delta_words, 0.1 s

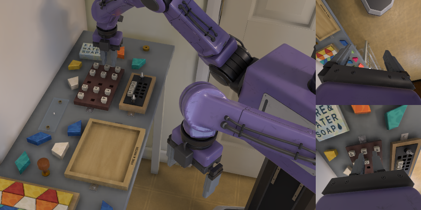R -131 906 1108, 1 100 0, 98 -1 -21, 25. L 104 694 479, 0 100 0, 68 0 -73, 94. Camera 973, 4 71 70, 100 -5 0

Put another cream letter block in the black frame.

R left 10 down 20 away 9 tipaway 0 L right 1 near 1 tipaway 0
